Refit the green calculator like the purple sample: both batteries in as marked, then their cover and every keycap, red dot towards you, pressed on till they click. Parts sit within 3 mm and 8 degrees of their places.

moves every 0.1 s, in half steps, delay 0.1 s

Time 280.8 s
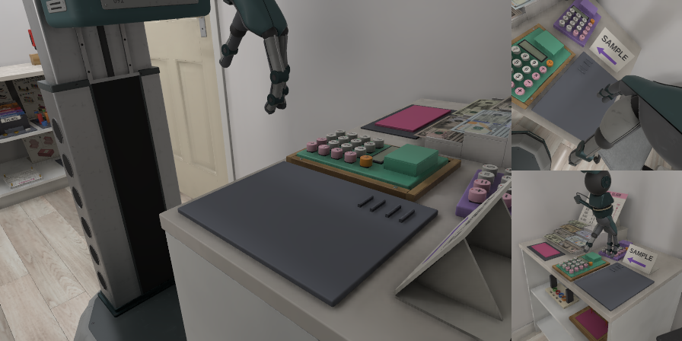C524 R497522379477593529558537427096t515488623i521606624m504606625e459389421

hold
hold
hold
hold
hold
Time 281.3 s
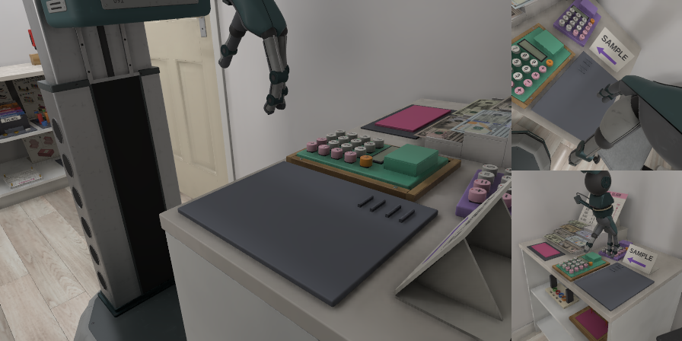C524 R497522379477593529558537427096t515488623i521606624m504606625e459389421

hold
hold
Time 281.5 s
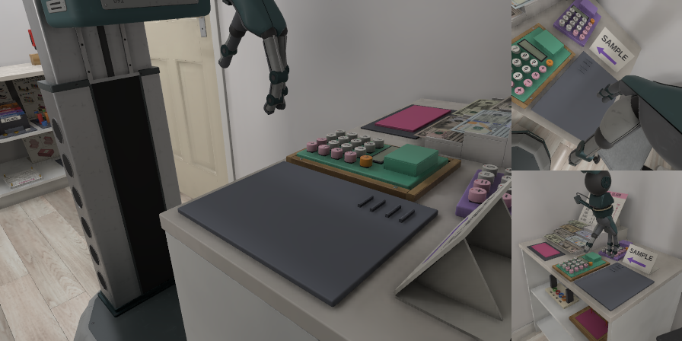C524 R497522379477593529558537427096t515488623i521606624m504606625e459389421

hold
hold
hold
hold
hold
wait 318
done
